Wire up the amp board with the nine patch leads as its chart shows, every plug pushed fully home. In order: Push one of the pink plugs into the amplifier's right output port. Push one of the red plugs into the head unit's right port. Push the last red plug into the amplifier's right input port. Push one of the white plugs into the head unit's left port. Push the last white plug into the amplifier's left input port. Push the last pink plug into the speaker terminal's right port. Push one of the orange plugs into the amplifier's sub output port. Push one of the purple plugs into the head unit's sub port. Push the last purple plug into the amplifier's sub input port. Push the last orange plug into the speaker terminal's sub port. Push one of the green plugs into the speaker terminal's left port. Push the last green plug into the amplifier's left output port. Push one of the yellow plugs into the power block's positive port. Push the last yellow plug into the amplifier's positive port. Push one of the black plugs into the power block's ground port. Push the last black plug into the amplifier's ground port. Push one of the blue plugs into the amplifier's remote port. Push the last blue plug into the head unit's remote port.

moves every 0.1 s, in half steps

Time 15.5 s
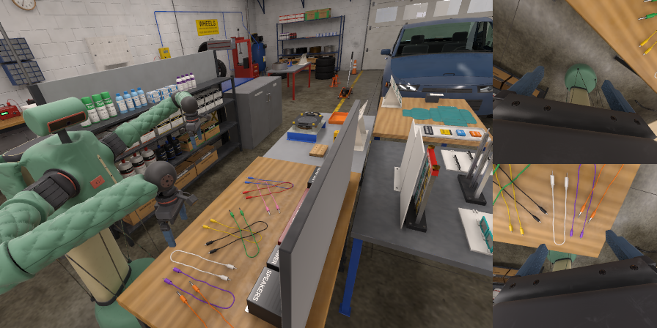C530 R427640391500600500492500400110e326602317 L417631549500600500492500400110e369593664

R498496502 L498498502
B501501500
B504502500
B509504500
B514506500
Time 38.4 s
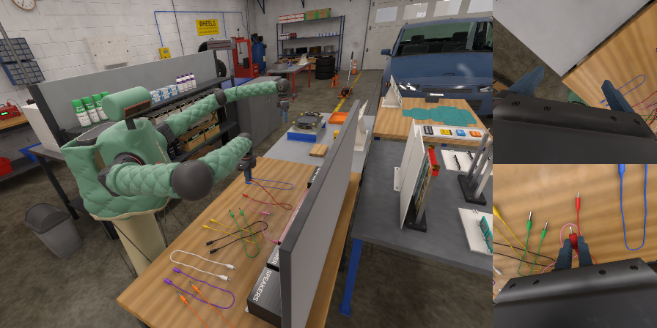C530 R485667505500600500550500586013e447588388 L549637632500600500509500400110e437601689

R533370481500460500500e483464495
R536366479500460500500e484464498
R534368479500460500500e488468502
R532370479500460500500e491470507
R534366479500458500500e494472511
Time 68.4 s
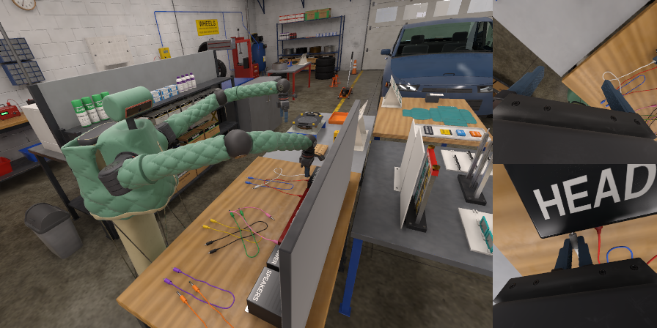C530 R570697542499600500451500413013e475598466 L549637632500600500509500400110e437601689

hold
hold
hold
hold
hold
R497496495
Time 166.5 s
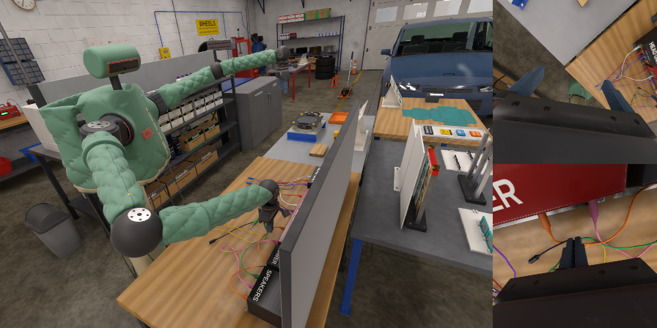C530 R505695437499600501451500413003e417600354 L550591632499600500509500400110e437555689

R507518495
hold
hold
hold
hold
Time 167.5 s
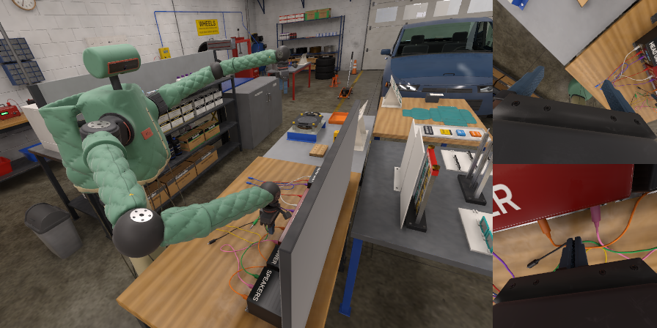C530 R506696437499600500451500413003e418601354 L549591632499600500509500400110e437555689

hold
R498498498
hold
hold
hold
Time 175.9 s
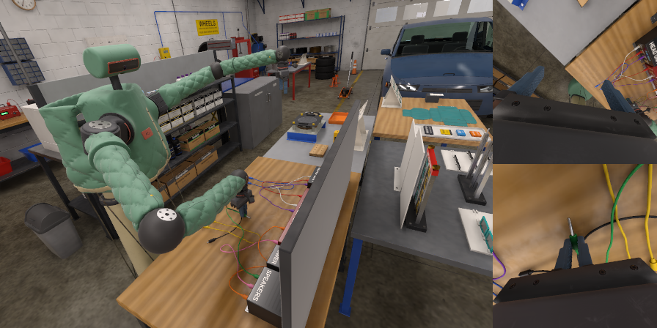C530 R475700474500600500434500425013e427608363 L550591632499600500509500400110e437555689

R509414483500498500500
R531424454500492500500
R556448426500488502500
R569476408500484502500
R574494402500484500500
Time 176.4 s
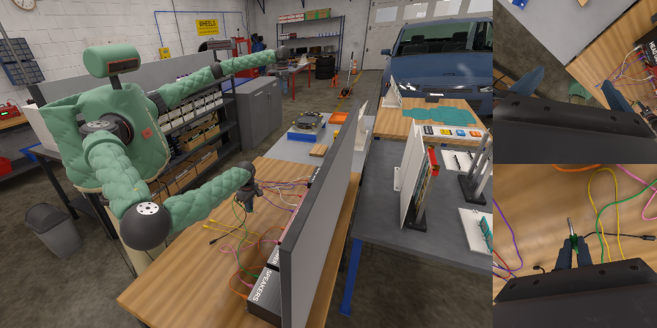C530 R485685460499600500440500420013e421598356 L549591633500600500509500400110e437555689

R576508403500484498500e486488488
R576516404500486498500
R567532419498488498500
R556544438498492500500
R538544461
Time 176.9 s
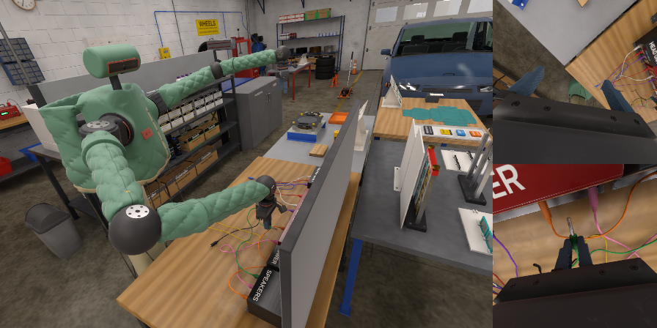C530 R504692438499600500450500413013e417598354 L549591632500600500509500400110e437555689

R521534481500498498500
R507518495
hold
hold
hold
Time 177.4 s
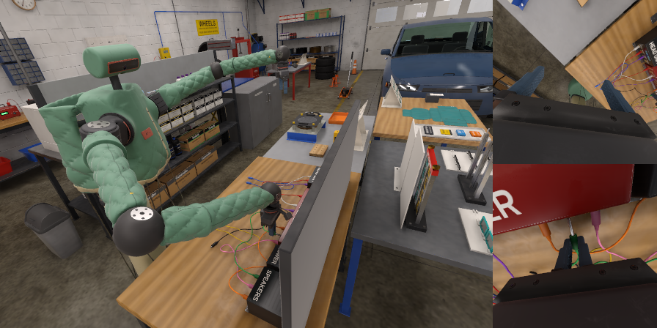C530 R507697436500600500451500413013e418600354 L549591632500600500509500400110e437555689

hold
hold
R500498500
hold
R498498500
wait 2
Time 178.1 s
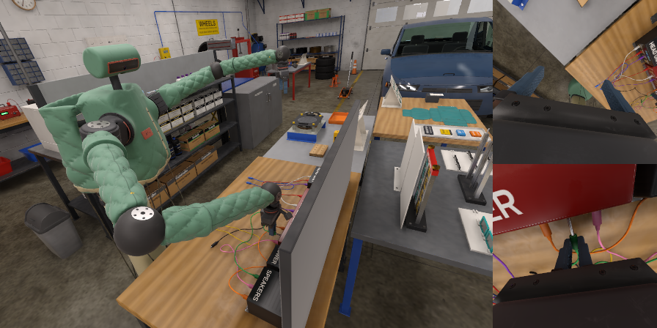C530 R507697436500600500451500413013e418600355 L549591632499600500509500400110e437555689

hold
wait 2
R501498496
R505496493
R507496491
R507496493
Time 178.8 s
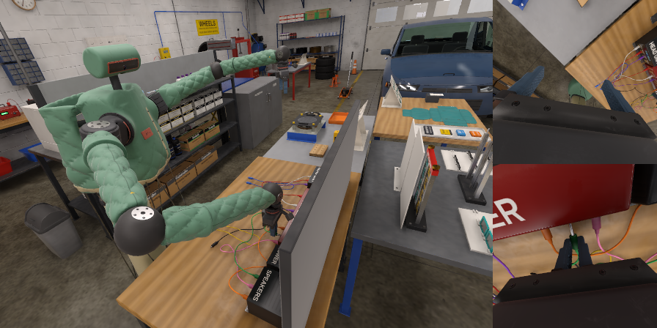C530 R508697435500600500451500413013e419600355 L549591632499600500509500400110e437555689

R507498495
R507498495
R505498495
hold
hold
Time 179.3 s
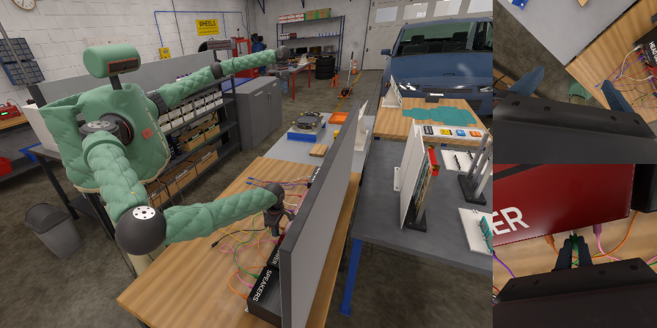C530 R510697434500600500451500413013e419600355 L549591632499600500509500400110e437555689

hold
hold
R498498498
R503496496
R507496493
R507498493
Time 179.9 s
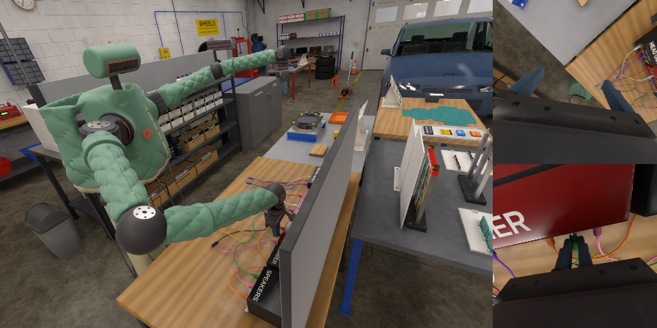C530 R511697434499600500451500413013e419600355 L549591632499600500509500400110e437555689

R509498491
R509498491
R509498491
R509498491
R512498490
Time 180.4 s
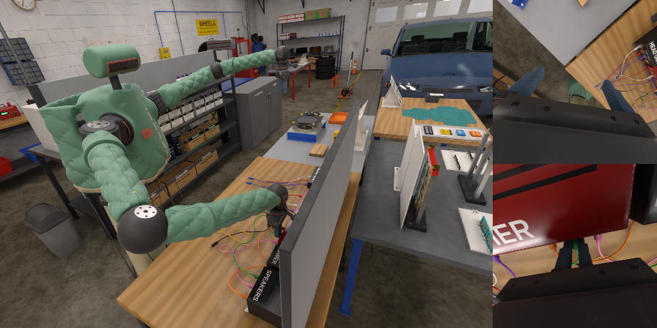C530 R513697433499600501451500413013e420600356 L549591633500600500509500400110e437555689

R514498488
R516498488
R514498488
R512498490
hold
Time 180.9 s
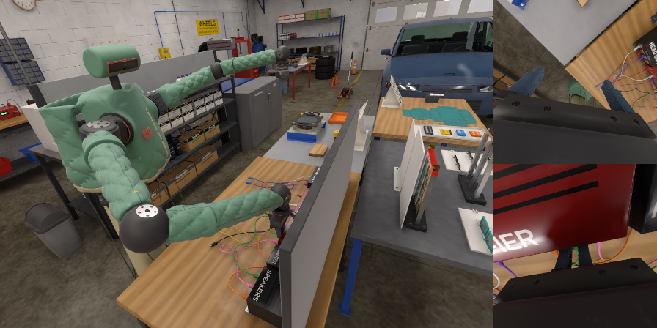C530 R515697431499600501451500413013e421600357 L549591632499600500509500400110e437555689

R507498493
hold
hold
R503498496
R498498498498500498514
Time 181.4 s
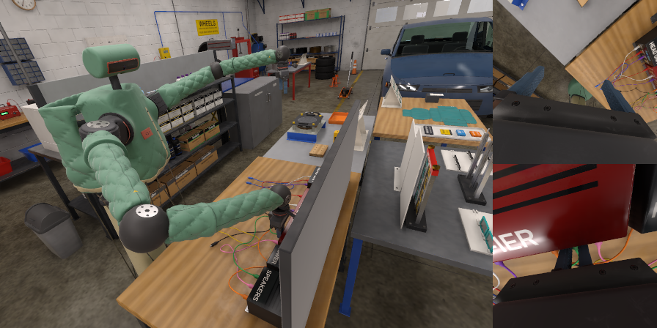C530 R515697431499600501451500413013e421600357 L550591632499600500509500400110e437555689

hold
hold
R496496501
R494492501
R494478501e513492508
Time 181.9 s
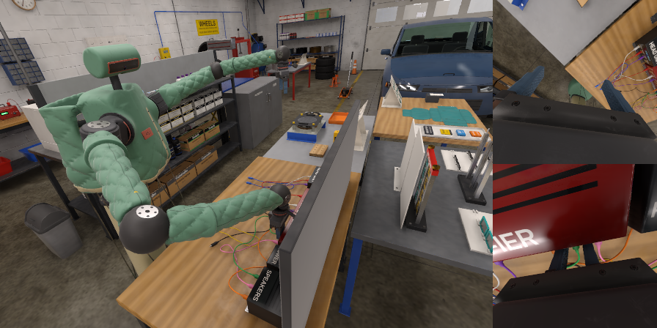C530 R515696431500600500451500413027e421600356 L549591632500600500509500400110e437555689

R491460503500502500500
R479432507500514500500
R460416512500532500510
R436430518500558500500
R417466526500578500500
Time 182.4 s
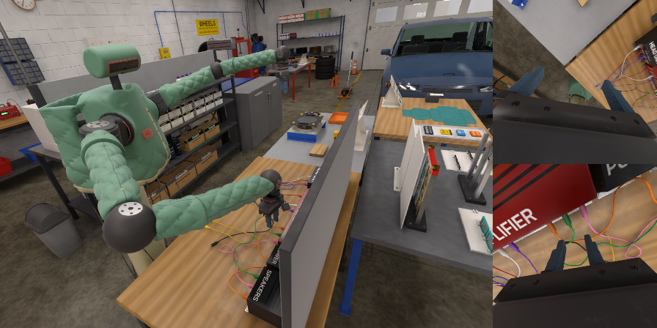C530 R505681435500600500427500431037e416594352 L549591632499600500509500400110e437555689

R405488528500592500500e474502484
R402498529500596500500
R406500530502596500500
R404502530502598502500
R407502528500598502500
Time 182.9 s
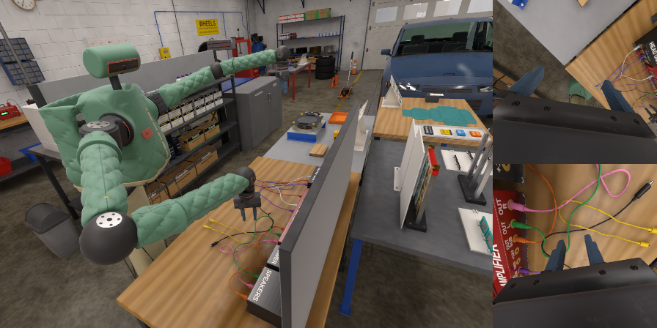C530 R481680443500600500401500511037e405596346 L549591632499600500509500400110e437555689

R403504527500598500500e479516493
R402506529500598500500e479514491
R404506530500598500500e481520493
R404510530500598500500e483524495
R407510528500596500500e483526495
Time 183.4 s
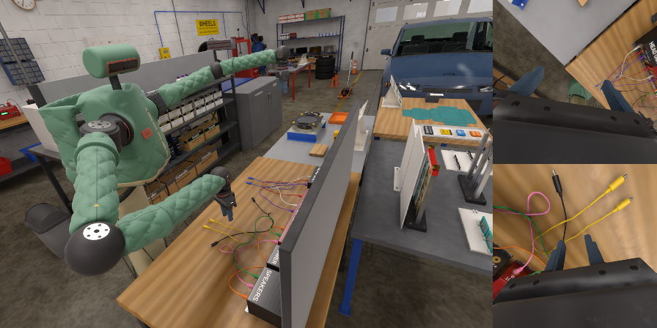C530 R456683451500600500446500584037e398600343 L549591632500600500509500400110e437555689

R407512528502596500500e484528500
R407514528502596500500e484530500
R409514526500592502500e490532502
R413516525500586502500e491532503
R434512520500566500500
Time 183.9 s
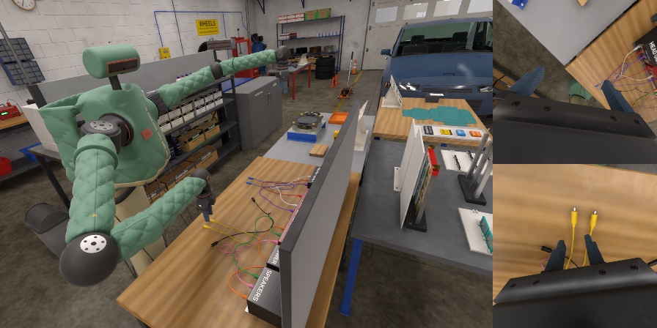C530 R433687458500600500524500597037e392607342 L549591632499600500509500400110e437555689

R455508513500546500500
R479502507500524500500
R491500503
hold
hold
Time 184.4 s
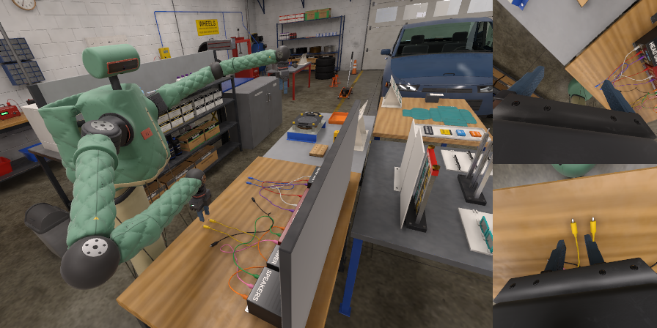C530 R430687460500600500538500592037e391610342 L550591632499600500509500400110e437555689

R496508497500500500497
R496518497500502500500
R496534497500504500500
R498548500500506500500
R496556499
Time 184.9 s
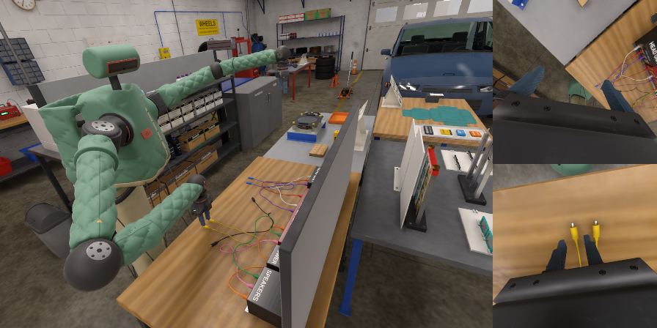C530 R429696460499600500541501591034e391613343 L549591632500600500509500400110e437555689

R496554497500504500500e507522509
R498540498e507512505
R498526500
hold
hold
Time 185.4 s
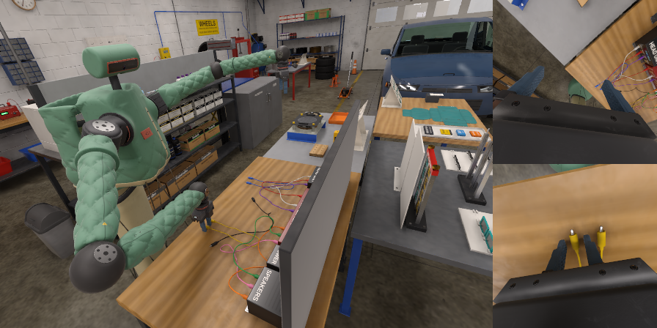C530 R429704460499600500542501591034e391617344 L549591632499600500509500400110e437555689

R498498500
R498498500500500498467
hold
hold
hold
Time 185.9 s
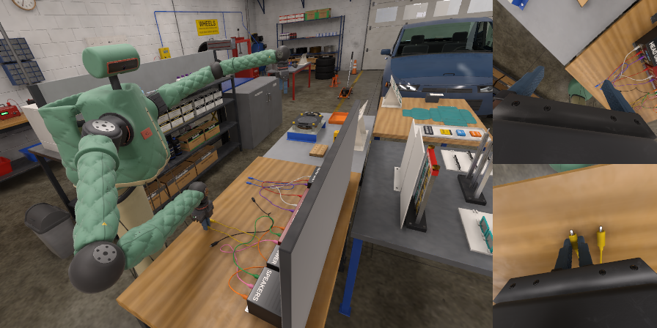C530 R429704460500600500542500591013e391617344 L549591632499600500509500400110e437555689

hold
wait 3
R498482500
R498460498
R500430498500498500500
R503406496500494502500
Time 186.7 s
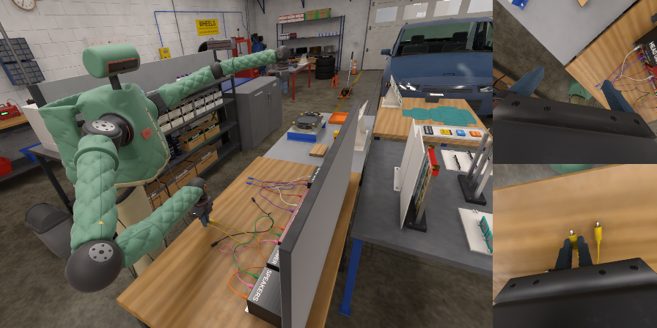C530 R430696460500600500542500591013e390614343 L550591632499600500509500400110e437555689

R513384496500484500500e512444490
R523368494500474500500e516434490
R536366491500466502500e519434493
R538366490500460502500e517438495
R536366489500460500500e515440496
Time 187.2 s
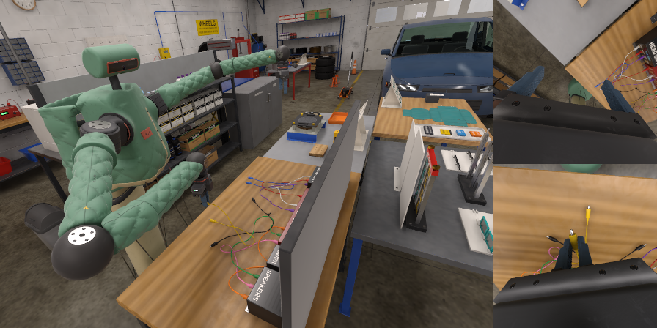C530 R437664458500600500519500598013e392598341 L549591632499600500509500400110e437555689

R536362489500458500500e516442499
R536362489500458500500e520444503
R538366490500460500500e523448508
R538368490500460500500e525452508 Le514496488
R540364490500458502500e529452511 Le514498488
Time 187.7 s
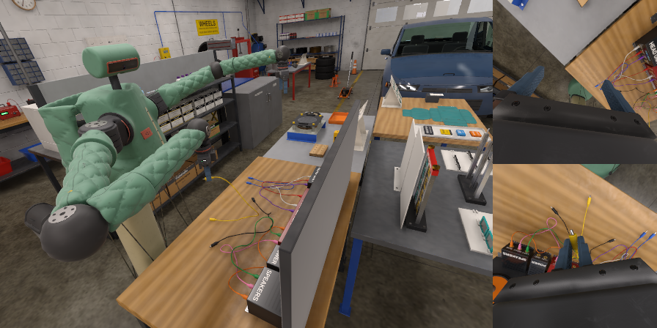C530 R447628455500600500482500598013e395583340 L549591632500600500509500400110e437554689

R538364490500458502500e530454513 Le514500488
R538366490500460500500e532456515
R538366490500460500500e536458518
R538366490500458500500e539456522
R540362492500458500500
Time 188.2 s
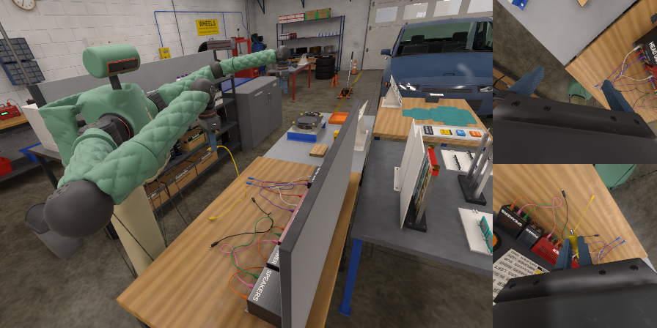C530 R456597453500600500450500587013e402570344 L550591632499600500509500400110e437554689

R539366498500456500500
R539376522500450500500
R538390553500444500500e589446564
R532430592498444500500e586420572
R524476617500446498500e569402576
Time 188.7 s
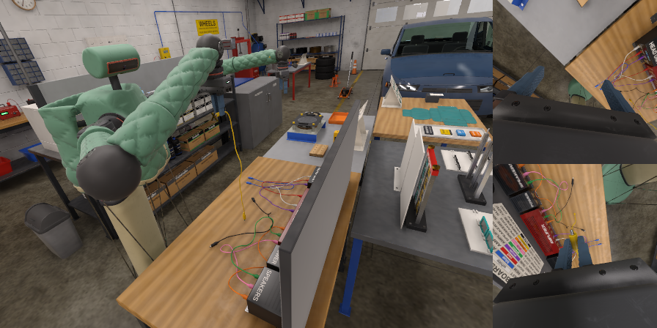C530 R468565462499600500414499552013e419554356 L550591632499600500509500400110e437554689

R516530606500440498500e556440559
R516572569502434498500e549506538
R514602500502438500500e519566495
R513614439502444500500e480588460
R511610405502452500500e450586442
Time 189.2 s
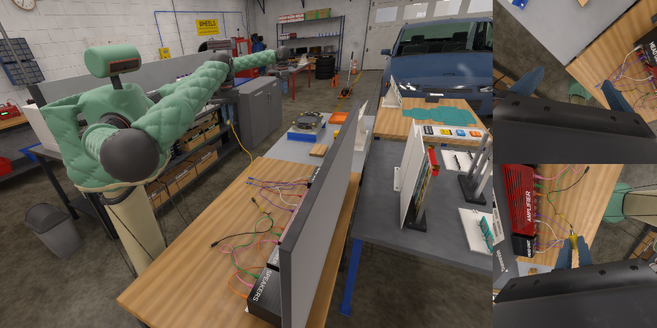C530 R473583473499600499400499500013e423555359 L550591633499600500509500400110e437554689

R507606400502456500500e442576444
R506602410500458498500
R507606416500458498500
R508610422500458500500
R508610424498460500500e448554470
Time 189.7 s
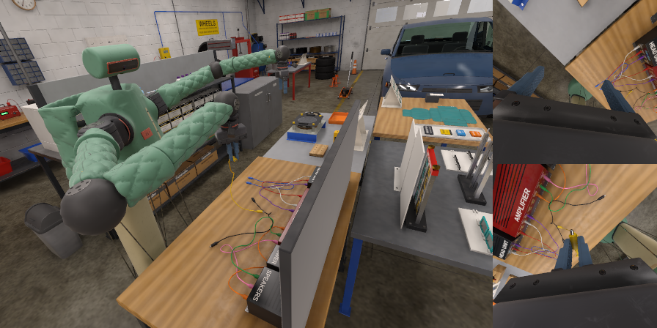C530 R475612449499600501408500461013e405574345 L549591632500600500509500400110e437554689

R507614428498460500500e451544474 Le518506487
R507620428500458498500e453542478
R506622434500458498500
R506618438500460498500
R509620443500462500500
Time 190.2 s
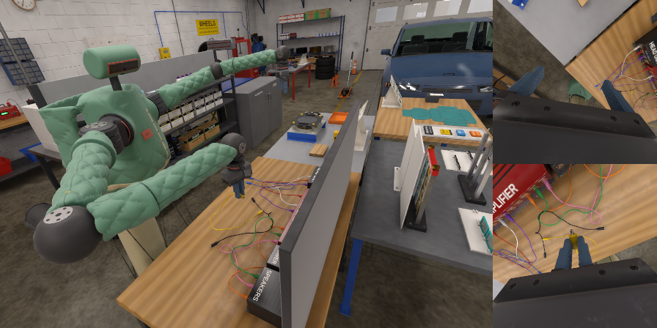C530 R477641433500600500426500433013e391585339 L549591632499600500509500400110e437555689

R513622443500464500500e488536498
R520624447500466500500e500532502
R530618448500472498500e513530508
R546620451500482498500
R557608456498492498500
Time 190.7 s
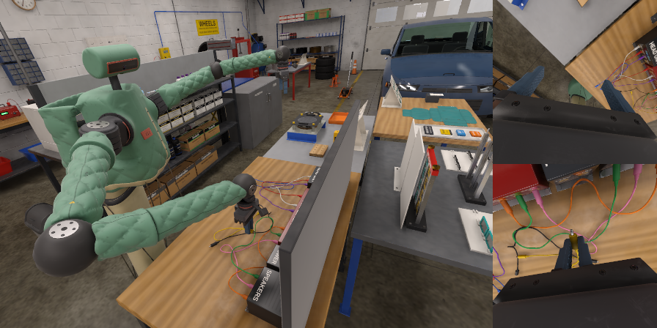C530 R485676417499600501450500414013e389593339 L549591632499600500509500400110e437555689

R558600463
R553584470
R540560480500500498500
R524538488
R511516496
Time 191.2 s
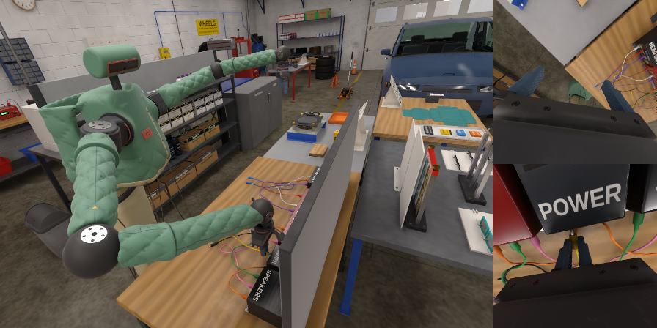C530 R497697410499600500451500413013e396601343 L550591632499600500509500400110e437555689

hold
hold
R498496500
hold
hold
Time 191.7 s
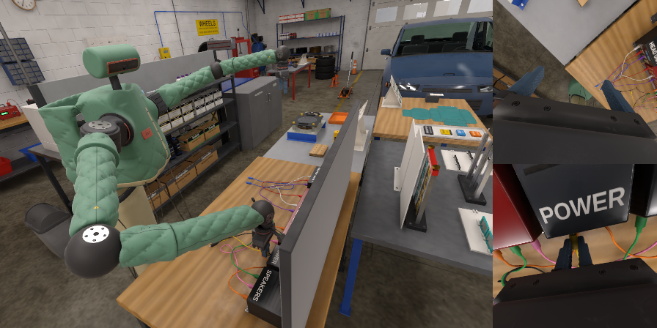C530 R497698410500600500451500413013e397601343 L549591632499600500509500400110e437555689

R500498498
R505496497
R509494497
R509496497
R507498495
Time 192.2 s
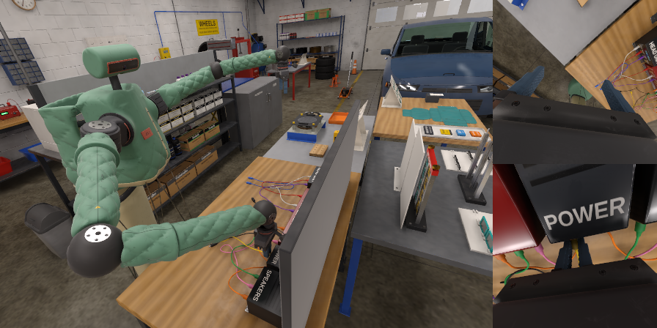C530 R499698409500600500451500413013e398601343 L549591632499600500509500400110e437555689

R507498493
R509496493
R511496494
R511496492
R514496490
